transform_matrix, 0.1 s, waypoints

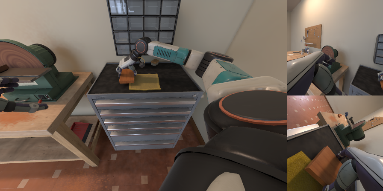R 568 -404 50, 24 -24 -94, 70 71 0, 85, tips 15 -2 123, 24 99 120, 7 97 123, -8 28 64, -17 31 56. L 466 7 197, 39 -70 -60, -91 -19 -37, 93, tips 15 10 122, 21 -103 119, 4 -105 123, -13 -106 119, -28 -101 98. Camera 104 -62 362, 51 -55 -66, -73 -68 0
right matrix: -0.670 0.701 0.242 0.568 0.660 0.713 -0.237 -0.404 -0.339 0.001 -0.941 0.050; gripper: 0.085; thumb: 0.015 -0.002 0.123; index: 0.024 0.099 0.120; middle: 0.007 0.097 0.123; ring: -0.008 0.028 0.064; little: -0.017 0.031 0.056
left matrix: -0.145 -0.909 0.391 0.466 -0.685 -0.193 -0.702 0.007 0.714 -0.369 -0.595 0.197; gripper: 0.093; thumb: 0.015 0.010 0.122; index: 0.021 -0.103 0.119; middle: 0.004 -0.105 0.123; ring: -0.013 -0.106 0.119; little: -0.028 -0.101 0.098

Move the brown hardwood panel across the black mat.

right matrix: -0.671 0.699 0.245 0.615 0.657 0.715 -0.239 -0.322 -0.342 0.001 -0.940 0.046; gripper: 0.070; thumb: 0.017 0.036 0.119; index: 0.023 0.086 0.123; middle: 0.006 0.076 0.122; ring: -0.008 0.028 0.062; little: -0.017 0.030 0.058
left matrix: -0.145 -0.909 0.390 0.466 -0.684 -0.192 -0.703 0.007 0.714 -0.369 -0.594 0.198
